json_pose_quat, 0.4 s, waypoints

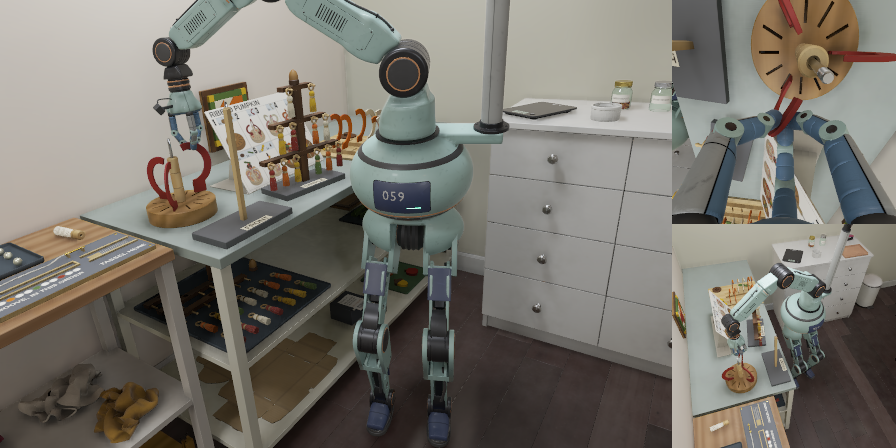R 39 -599 956, 3 5 -100, -65 -76 -6, 1, tips 0 -10 146, 6 5 146, -5 5 146. Base. Camera 1241 202 1283, -87 -28 -40, -28 96 -7
{"arm": {"position": [0.039, -0.599, 0.956], "rotation": [0.028, -0.937, 0.348, -0.006], "gripper": 0.001, "thumb": [0.000, -0.010, 0.146], "index": [0.006, 0.005, 0.146], "middle": [-0.005, 0.005, 0.146]}, "base": [0.000, 0.000, 0.000]}

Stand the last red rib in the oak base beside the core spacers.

{"arm": {"position": [0.039, -0.599, 0.948], "rotation": [0.028, -0.938, 0.347, -0.006], "gripper": 0.010, "thumb": [0.000, 0.007, 0.137], "index": [-0.013, -0.009, 0.131], "middle": [0.014, -0.008, 0.131]}}
